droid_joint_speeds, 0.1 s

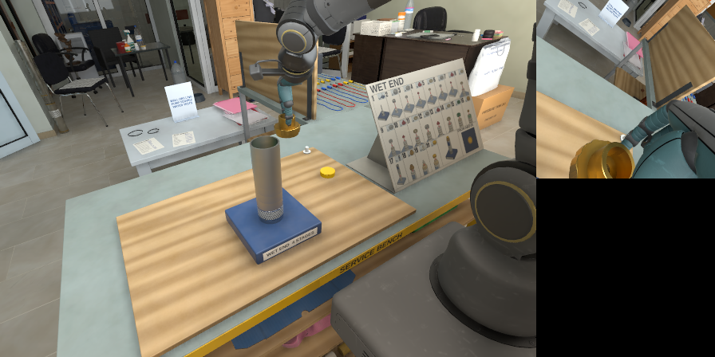R joints 16 4 30 111 -38 41 61, 501 44 1033, 0 0 -100, 91 -41 0, 19, tips 13 17 104, 13 61 105, 6 37 53. Torso joints 540. Base. Camera -7 364 1273, 74 -38 -56, -50 -86 -7

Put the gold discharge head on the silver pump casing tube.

[-0.22, -0.37, 0.18, 0.10, 0.28, 0.19, -0.09, 0.95, 0.000, 0.000, 0.000, 0.000, 0.000, 0.000, 0.000, 0.000, 0.000, 0.000, 0.000, 0.000, 0.00]
